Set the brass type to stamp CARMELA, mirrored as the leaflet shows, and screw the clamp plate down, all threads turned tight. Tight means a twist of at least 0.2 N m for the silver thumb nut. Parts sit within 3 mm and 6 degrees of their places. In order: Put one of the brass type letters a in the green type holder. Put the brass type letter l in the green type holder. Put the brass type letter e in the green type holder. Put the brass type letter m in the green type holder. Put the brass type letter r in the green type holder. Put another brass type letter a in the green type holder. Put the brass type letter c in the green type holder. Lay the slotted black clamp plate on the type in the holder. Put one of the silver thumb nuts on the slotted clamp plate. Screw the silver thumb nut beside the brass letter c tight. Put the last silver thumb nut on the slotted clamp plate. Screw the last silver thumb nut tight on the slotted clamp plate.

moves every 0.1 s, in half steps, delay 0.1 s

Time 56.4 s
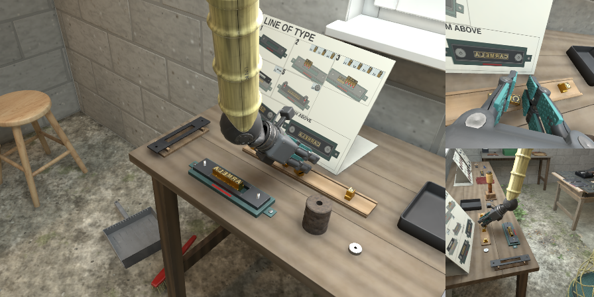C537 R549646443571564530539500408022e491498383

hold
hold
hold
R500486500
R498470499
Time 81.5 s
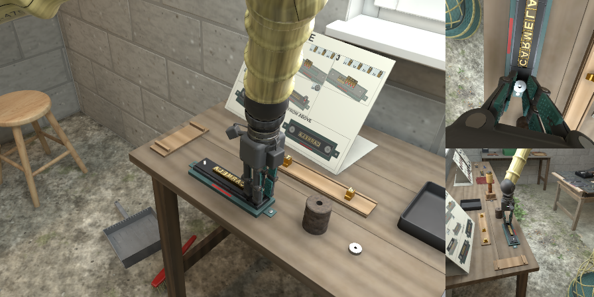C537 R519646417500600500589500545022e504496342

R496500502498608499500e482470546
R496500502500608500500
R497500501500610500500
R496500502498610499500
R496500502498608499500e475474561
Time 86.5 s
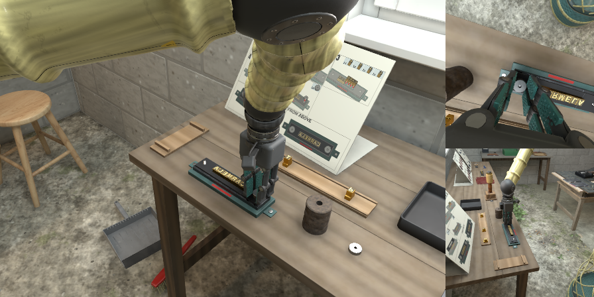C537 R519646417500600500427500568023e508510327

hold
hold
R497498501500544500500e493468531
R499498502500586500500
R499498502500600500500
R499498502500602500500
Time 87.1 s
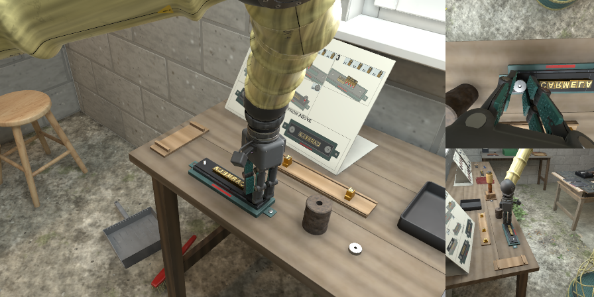C537 R519646417500600500470500595023e507504333

R499498502500602500500e492476529
R499498502500604500500
R499498502500606500500e490474532
R499498502500604500500
R499498502500604500500e485470539
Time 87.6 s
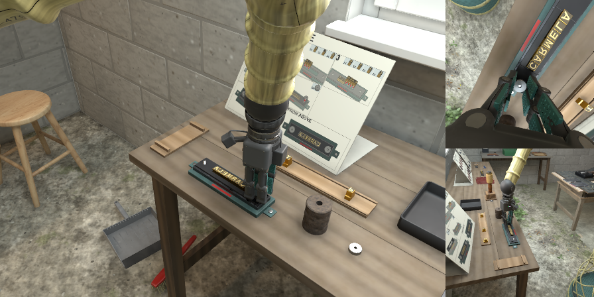C537 R519647417500600500564500577023e504497341

R498498503498608499500e484472545
R498498503498610499500
R498498503500610500500
R498498503500610500500
R499500502500610500500e474470562
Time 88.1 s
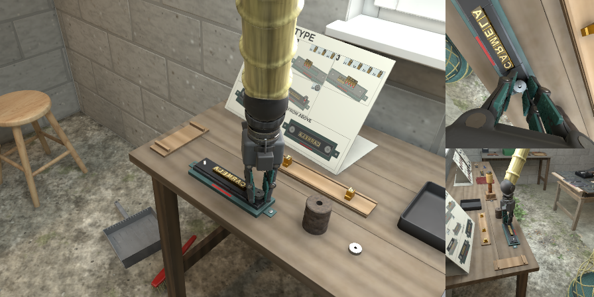C537 R519647417500600500598500482023e498489355

R498500503498610499500e473474559
R499498502498610499500
R499498502500610500500
R499498502500610500500
R499498502498610499500
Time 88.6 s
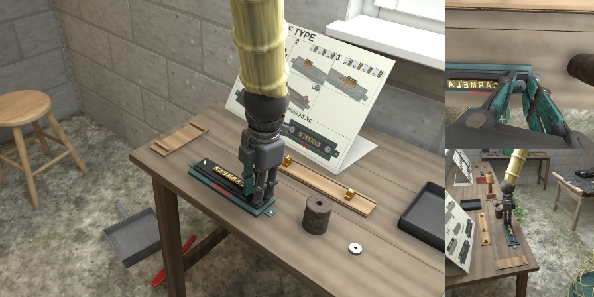C537 R519647417499600500533501405023e490482371

R499500502498610499500
R499500502498610499500e471490553
R499500502498608499500
R500500500498608499500
R500500500498608499500
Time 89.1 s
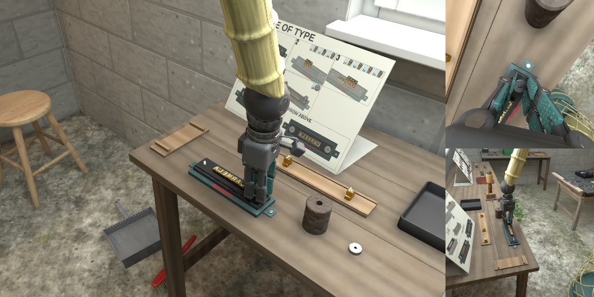C537 R519647417500600500433500426023e482480386

R500500500498588499500
R500498500500544500500
hold
hold
R499500502498500499510
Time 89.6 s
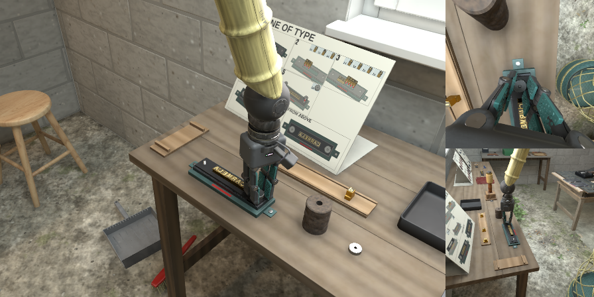C537 R519647417500600501409500458023e479480391

R499498502498496499508
R497494501500476500500
R498490499502452501500
R501490498500422500500
R500490500500400500500e527498451
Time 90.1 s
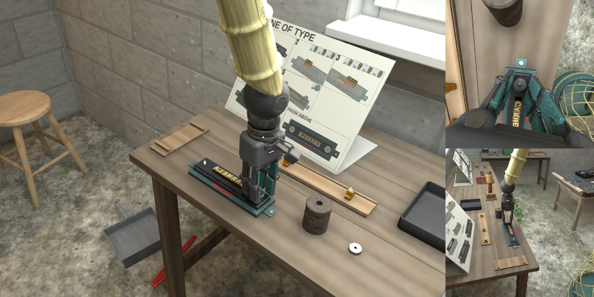C537 R519645417500600500430500429031e480479387

R499494502500392500500e533502442
R500498500500392500500
R498500499499392502500
R499500502499390502500
R499500502500390500500e533516438
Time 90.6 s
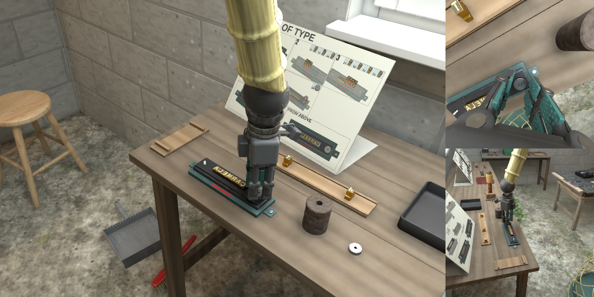C537 R519644417500600499527499404031e489480372

R498498499502390501500
R498498499502392501500
R500500500500392500500
R499500502500392500500e528532442
R499500502500392500500
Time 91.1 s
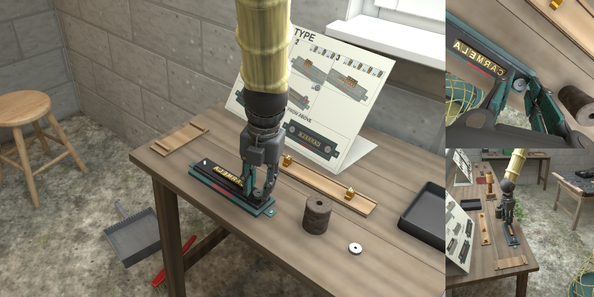C537 R519644417500600500597500476031e498487355

R500500500500390500500e524532441
R500498500500392500500
R500498500500394500500
R497500501500396500500e518532454
R497500501500396500500
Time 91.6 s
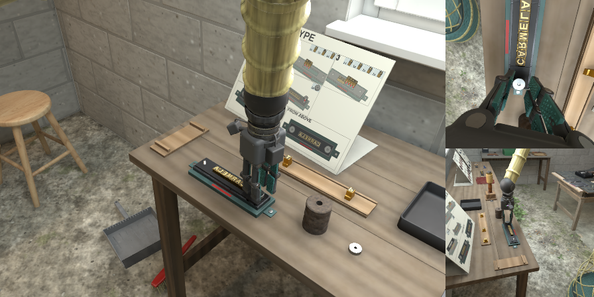C537 R519644417500600500570500572031e503495341

R500500500502394501500
R500500500500396500500e511526464
R498500499500396500500
R497500501500398500500e508526474
R499504502500400500500
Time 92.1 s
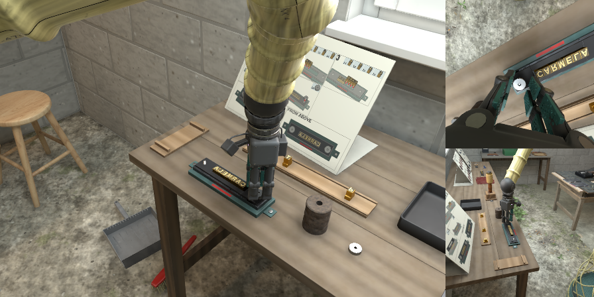C537 R519644417500600500477500597031e506503332

R499508502500410500500e507524483
R500510500500430500500e506522487
R498508499500454500487
R498504499500480500500
hold
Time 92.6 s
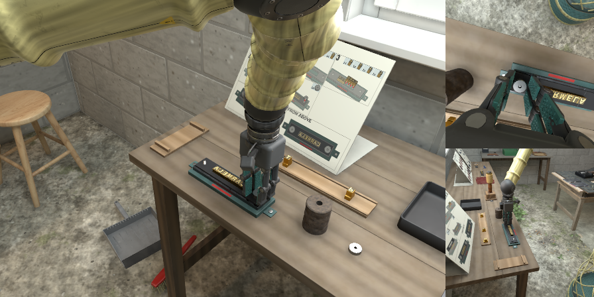C537 R519647417500600500428500570024e508507330

R499498502
hold
hold
R499498502500542500500
R499498502500586500500e496486517
R499498502500598500500
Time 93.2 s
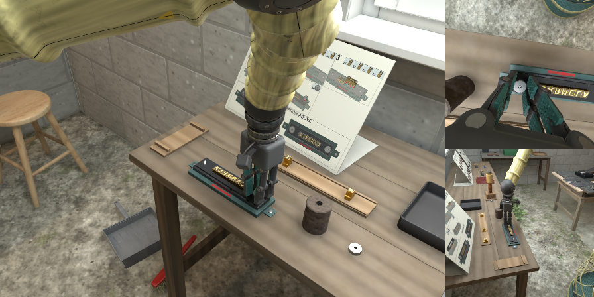C537 R519647417500600500454500589023e507505332

R499498502501600498500e494480515
R499498502501602498500
R499498502500604500500
R499498502500604500500e490474532
R499498502500604500500
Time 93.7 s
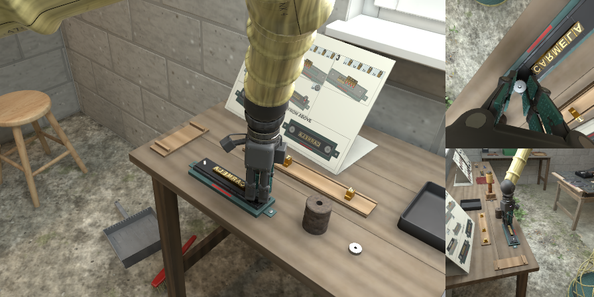C537 R519647417500600500548500588023e505499339

R499498502500606500500e487470537
R499498502500608500500
R499498502498610499500e482470546
R499498502498610499500
R499498502500608500500
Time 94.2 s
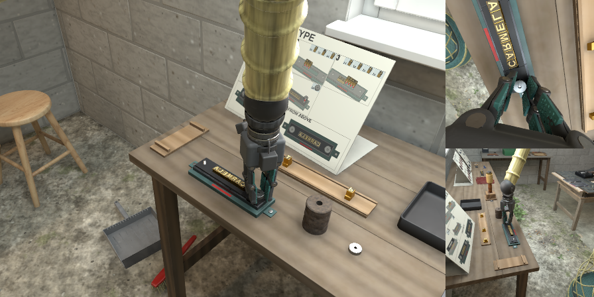C537 R519647417500600500599500513023e502493348

R499498502500608500500
R499498502498610499500e473470564
R499498502498610499500
R499498502498610499500
R499498502498610499500
